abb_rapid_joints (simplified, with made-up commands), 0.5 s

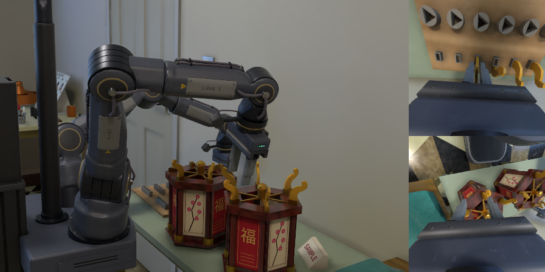R joints -64 -16 -79 93 -19 89 -15, 321 -408 292, 0 29 -96, 1 96 29, 48. L joints 2 65 7 51 -29 68 12, 648 198 49, 0 0 -100, 0 100 0, 13. Torso joints 447. Base. Camera -312 -1381 642, 47 85 -22, 88 -48 2
T_ROB_R: MoveAbsJ [-63.5,-16.4,-79.5,92.6,-18.9,89.4,-15.2], v10, fine, tool0;
T_ROB_R: g_MoveTo 48.0;
T_ROB_L: MoveAbsJ [2.1,64.5,7.1,50.9,-28.6,67.9,12.4], v10, fine, tool0;
T_ROB_L: g_MoveTo 12.9;
Set_torso [446.7];
Set_base [0.0,0.0,0.0];

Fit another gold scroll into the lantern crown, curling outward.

T_ROB_R: MoveAbsJ [-63.5,-16.4,-79.4,92.6,-18.9,89.4,-15.2], v10, fine, tool0;
T_ROB_L: MoveAbsJ [1.5,63.1,7.2,50.8,-28.3,69.6,12.4], v20, fine, tool0;
T_ROB_L: g_MoveTo 0.0;
Set_base [-0.1,-0.1,0.0];
